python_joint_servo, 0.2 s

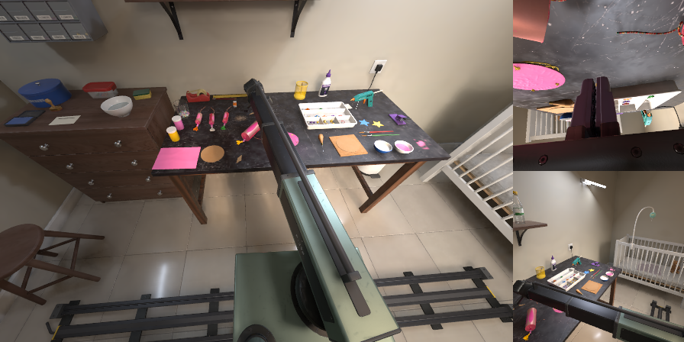R joints -10 215 222 -32 -94 -83, 877 50 80, 2 -53 -85, 100 3 0, 2. Torso joints 515. Base. Camera 30 166 639, 62 -3 -78, -5 -100 0
arm.servo_j([-0.177, 0.215, 0.222, -0.558, -1.649, -1.447])
arm.gripper.move(0.002)
torso.move(0.515)
base.move(0.000, 0.000, 0.000)

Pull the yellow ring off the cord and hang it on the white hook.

arm.servo_j([-0.176, 0.215, 0.222, -0.556, -1.648, -1.447])
arm.gripper.move(0.000)
torso.move(0.543)
